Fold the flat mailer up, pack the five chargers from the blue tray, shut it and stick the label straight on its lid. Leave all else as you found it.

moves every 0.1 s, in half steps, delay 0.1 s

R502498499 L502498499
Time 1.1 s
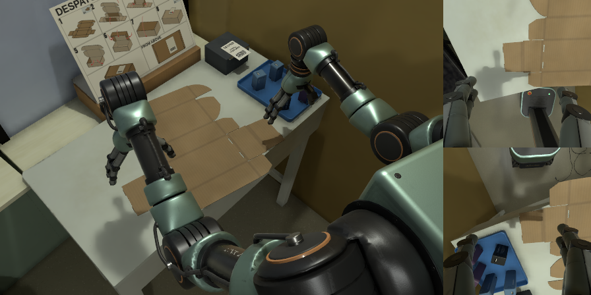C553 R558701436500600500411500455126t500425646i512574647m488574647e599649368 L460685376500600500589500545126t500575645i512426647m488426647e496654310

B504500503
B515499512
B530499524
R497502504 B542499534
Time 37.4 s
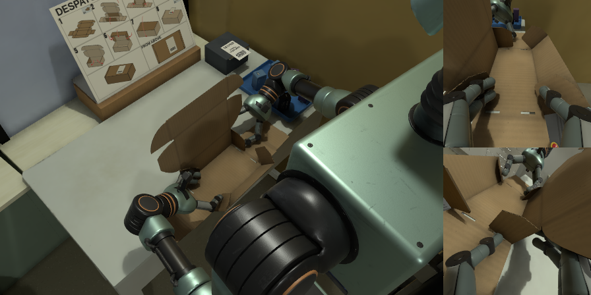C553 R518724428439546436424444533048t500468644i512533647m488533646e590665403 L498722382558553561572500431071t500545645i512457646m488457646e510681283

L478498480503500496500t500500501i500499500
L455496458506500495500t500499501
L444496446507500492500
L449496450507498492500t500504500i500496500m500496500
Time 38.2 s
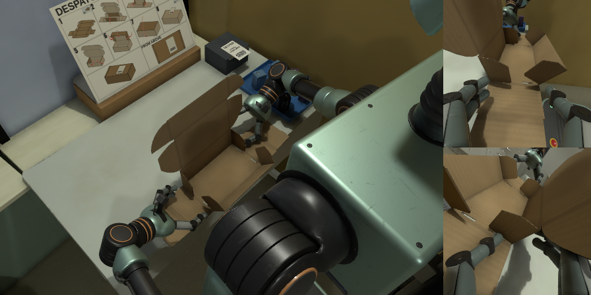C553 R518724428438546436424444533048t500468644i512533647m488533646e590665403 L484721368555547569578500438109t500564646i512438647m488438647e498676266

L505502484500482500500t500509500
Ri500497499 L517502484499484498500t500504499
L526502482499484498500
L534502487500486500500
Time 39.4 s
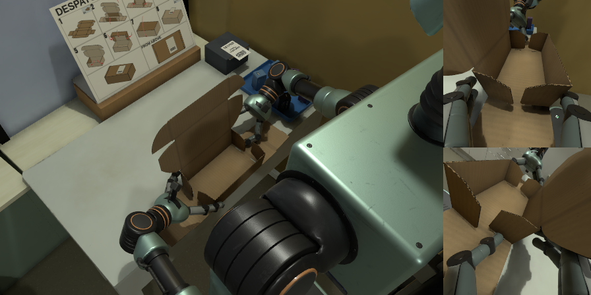C553 R519724428439546436424444533048t500468645i512533646m488533646e590665403 L492722380555547569578500438126t500576645i512426647m488426647e506680278

L510500515500518500500
L504500507t500498501
Ri500499500
Rt500479501 Lm500504500
Lt500499500m500512499
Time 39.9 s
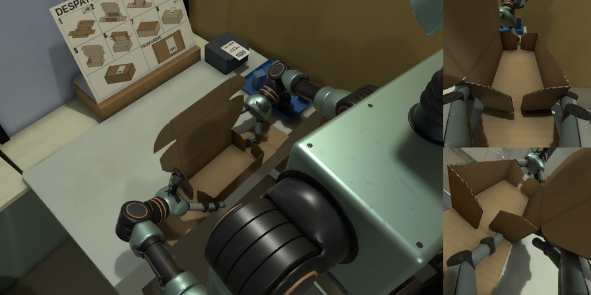C553 R519724428439546436424444533047t500468645i512532646m488533646e590665403 L493722382560546565573501432126t500576645i512425646m488426647e505680282

L501502502
Lt500498501i500502501m500501500
Lt500494502i500505502m500496501
Ri500500501 Lt500491504i500508503m500499503
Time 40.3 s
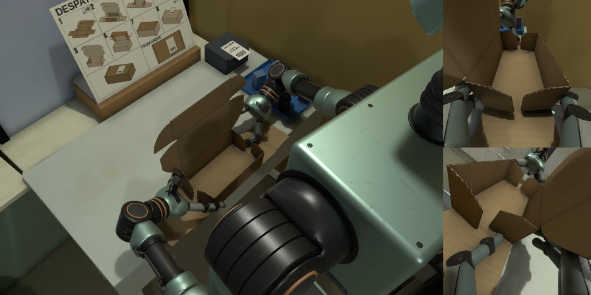C553 R519724428439546436424444533047t500468644i512532646m488533646e590665403 L493722382560546565573500432126t500576645i512424646m488433646e505680282

Ri500501500 Li500509503m500503502
Lt500493502
Ri500501500 L502500504t500495501
R503522496t500478502 Lm500502500
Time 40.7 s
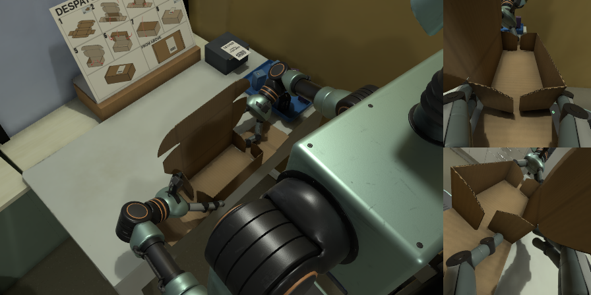C553 R519724428439546436424444532047t500468644i512533646m488533646e590665403 L493722382561546565573500431120t500570648i512430648m488434648e505680282

R503518496 L502502504m500503501
R504514495 Lt500497501
R504512495 L501500502t500496501i500504501m500504501
R509514491503502501500 L503498501500502500500
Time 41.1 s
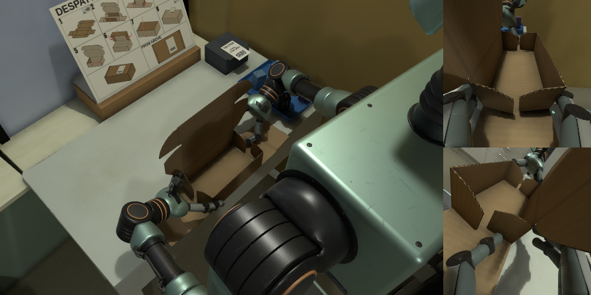C553 R518724428438546436424444532049t500467645i512533647m488533646e591666402 L493723382560547565573500432119t500569647i512431648m488434649e505680282

R513514486t500480501 L506500499
R518514484500502500500t500481501 L507500496498504501500t500496501i500502500
R519514481500504500500 L507500496m500505501
R519514481 L507498496500504500500
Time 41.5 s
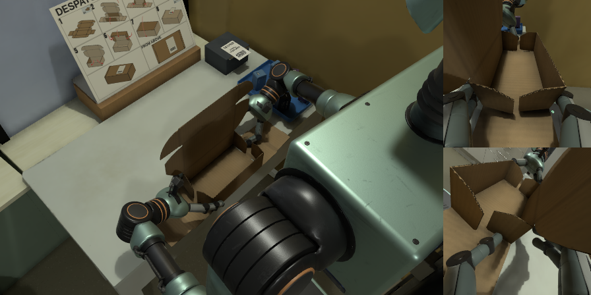C553 R519723427437547438425443533049t500467645i512533647m488533646e595669399 L494723381561547563572500430118t500568647i512432648m488434648e505680282

R518514484t500481501 L507498496i500503501m500506501
R513514486499502498500 L504498498499502498500
Rt500482501 Lt500495501
L501500502
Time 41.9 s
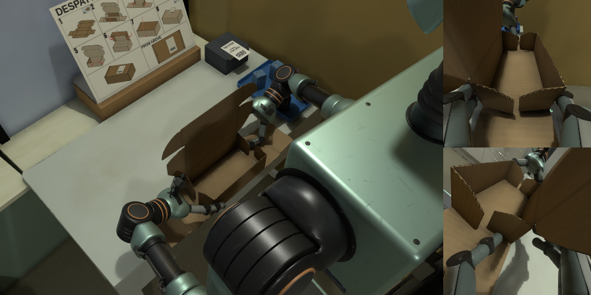C553 R521723426436547439425443534049t500467645i512533647m488533646e597670397 L495722380563547562571500429117t500568647i512433648m488435648e505680282

hold
R510512493t500480500i500502500m500502500
R512496498 Li500502500m500507501
R516480505
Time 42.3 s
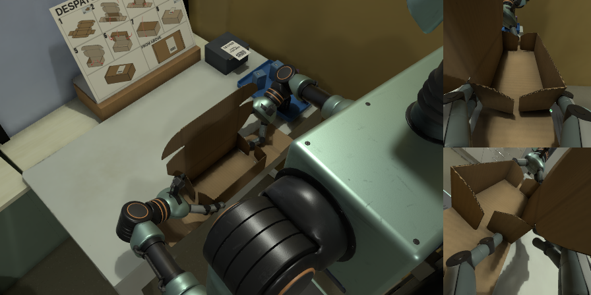C553 R522723426436547439425443534054t500463645i512534647m488534646e597671396 L495723380563547562570500429116t500568647i512433648m488435648e505680282

R519484510494506492500t500483500
R517496511487512484500t500492500
R516504509484514482500t500499500
R515506510484514482500t500504500
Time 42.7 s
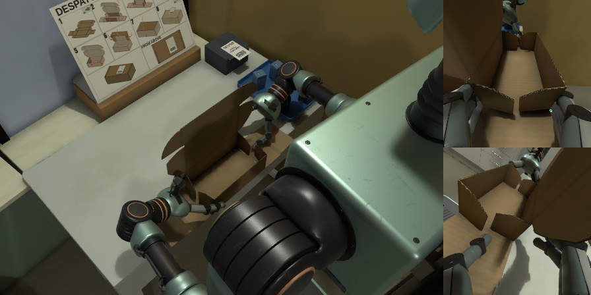C553 R525721428437548439423453543069t500448645i512535647m488534646e600671397 L495723381563547562570500429116t500568647i512434648m488435648e505680282

R515506510485512481500t500512500
R517504507486514482500t500502500i500502500m500503500 Lt500495500i500502500m500508501
R535498493494520489500t500504500i500499500m500499500
R553492477504524498500t500505500i500503500m500503500
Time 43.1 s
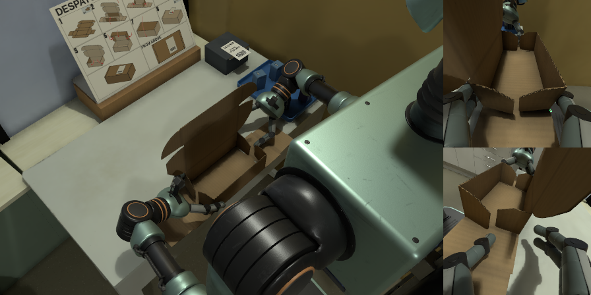C553 R528723430437550441423466554063t500455645i512535647m488535646e601670398 L495723381563547562570499429115t500567647i512434648m488436648e505680282

R557488470513524502500t500505500i500501500m500501500 Lt500494501i500502500m500509501
R538486478524522503500t500502500i500503500m500503500
R525488487532518501500t500502500
R518488491535516502500
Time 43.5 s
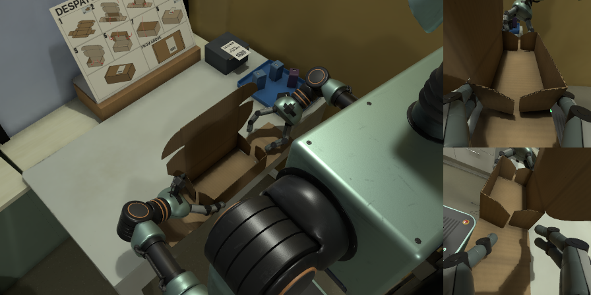C553 R538720426427557462434456561061t500459645i512537647m488537646e623676382 L495723381563547562571500429114t500567646i512435647m488436647e505680282

R519490490537516501500
R519490488536516499500
R522490486538518498500
R526492489538518500500
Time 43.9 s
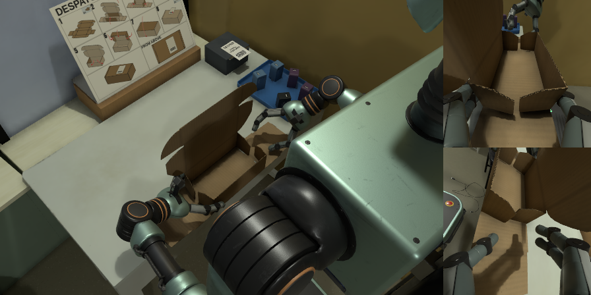C553 R541719425425564483439443555061t500460645i512538647m488538646e633676373 L495723381563547562570500429114t500567646i512435647m488436647e505680282

R533496489537516501500
R538500491536516499500
R545502492536516499500
R547502491536516499500
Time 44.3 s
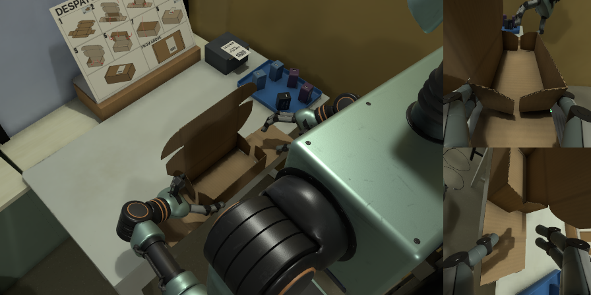C553 R549718423425565513446428544061t500460645i512538647m488538646e647672358 L495723381563547562570499429114t500567646i512435647m488436647e505680282

R545504492538518500500
R545504490538518500500
R540514495531514499500
R531538507520508499500
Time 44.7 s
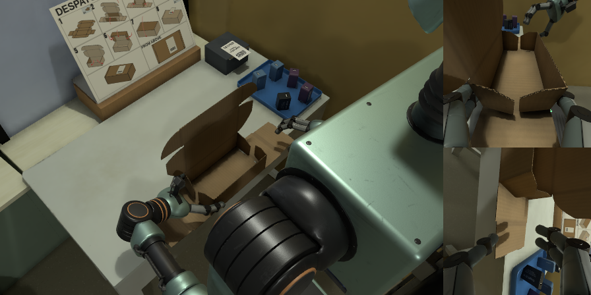C553 R559720423428558537450419530061t500460645i512538647m488538646e654666346 L495723381563547562570500429114t500567646i512435647m488436647e505680282

R510548524509504500500
R478532541
R463492542
R474446523501500502500
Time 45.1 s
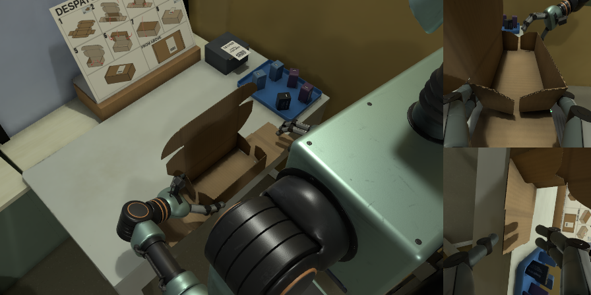C553 R557726429428557541451418528061t500460645i512538647m488538646e650669347 L495723381563547562571500429114t500567646i512435647m488436647e505680282

R489420501502498504500 L501498497
R491418487504494507500
R484424479507488512500t500501500
R476428472507484517500
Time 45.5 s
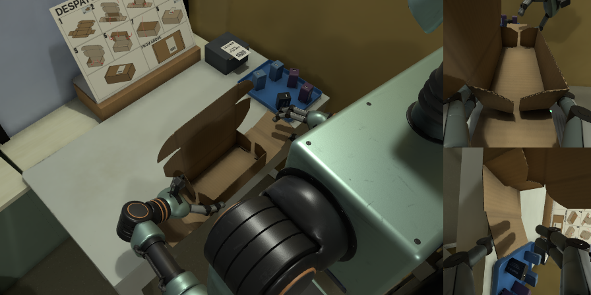C553 R553709428424552539453415523061t500460645i512538647m488538646e654668351 L495723381563547562571500429116t500567646i512434647m488435647e505680282

R471436466508480519500
R471448463508476520500
R472458465508472523500
R474470468507472521500t500501500 Lt500493502i500503501m500510502
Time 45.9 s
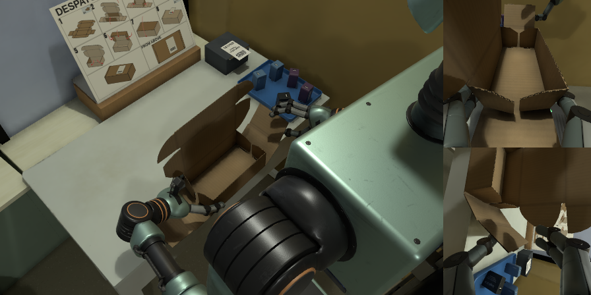C553 R547698421412539528463408512060t500461645i512538647m488538646e657666352 L495723381563547562570499429115t500567646i512434647m488436647e505680282

R475476470504472520500
R476480472504472520500
R479486473504470520500
R480488474502470521500
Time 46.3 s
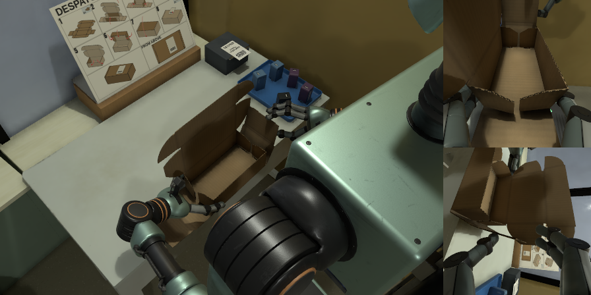C553 R543694416405527513473404504060t500461646i512538647m488538646e656667354 L495723381563547562571500429114t500567646i512435647m488436647e505680282

R470492468500476518500
R447498455501486511500
R449512464
R488526504
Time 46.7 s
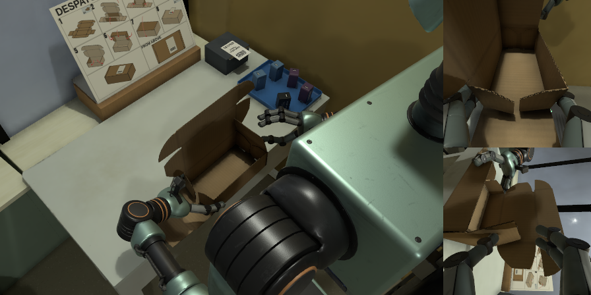C553 R533694408401516500484401500059t500462645i512538647m488538646e643673349 L495723381563547562571499429115t500567646i512434647m488436647e505680282

R522548534
R525574539
R512574523
R502538508t500499500
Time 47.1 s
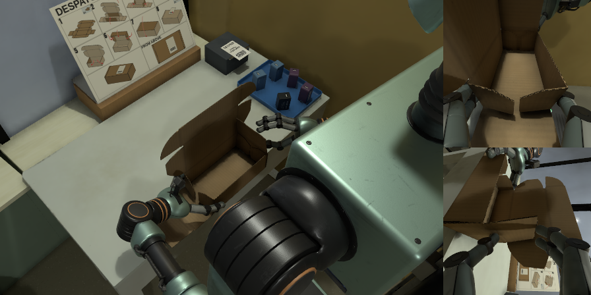C553 R537707414401516499484401500060t500462645i512539647m488538646e641675354 L495723381563547562571500429114t500567646i512435647m488436647e505680282

hold
hold
hold
R502500499
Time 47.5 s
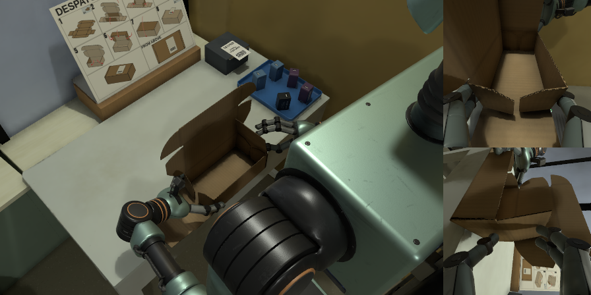C553 R536708414401517499483401500060t500461645i512539647m488538646e641675355 L495723381563547562571500429114t500567646i512435647m488436647e505680282

R499500498499500498500t500503500i500497500m500497500
R493504499500498487500t500505500i500495500m500495500
R488510502501494472500
R486510503503488467500t500505500i500495500m500495500
